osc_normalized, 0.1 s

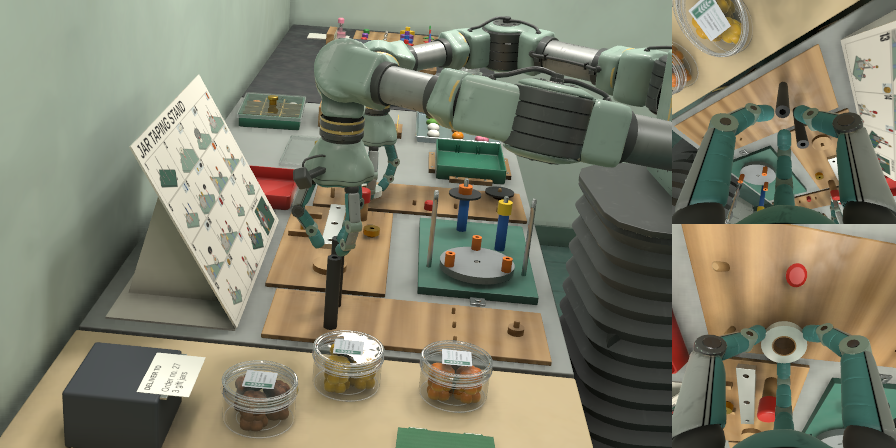R 558 -358 817, 0 0 -100, -90 44 0, 48, tips 0 -32 147, 28 16 146, -28 16 147. L 627 168 924, 0 0 -100, 100 -5 0, 28, tips 0 22 146, 19 -11 146, -19 -11 146. Base. Camera 651 1430 1462, -2 -93 -38, -100 0 6

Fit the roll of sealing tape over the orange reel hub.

[-0.062, 0.051, 0.093, 0.001, 0.001, 0.007, 0.54, 0.000, 0.000, 0.000, 0.000, 0.000, 0.000, 0.000, 0.000, 0.000, 0.000, 0.000, 0.000, 0.000, 0.000, 0.000, 0.61, 0.000, 0.000, 0.000, 0.000, 0.000, 0.000, 0.000, 0.000, 0.000, 0.000, 0.000, 0.000]
